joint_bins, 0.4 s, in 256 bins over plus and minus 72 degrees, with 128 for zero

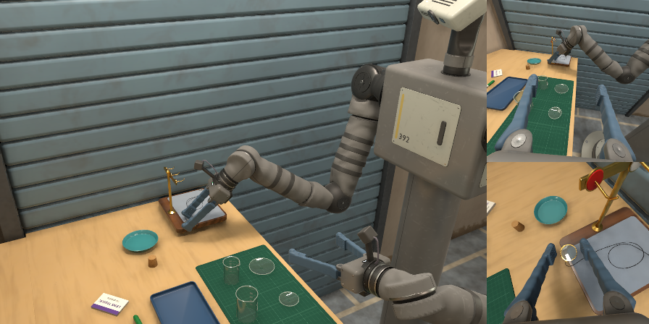R joints 17 -7 15 108 136 96 -27, 615 -368 849, 63 -27 -73, -38 -93 2, 52. L joints 21 36 -21 107 -94 77 -87, 480 68 980, 6 -97 -22, -100 -4 -7, 124. Camera 1010 657 1581, -45 -78 -44, -87 50 0

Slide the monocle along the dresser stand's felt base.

128 128 128 128 128 128 128 68 128 128 128 128 128 128 128 255
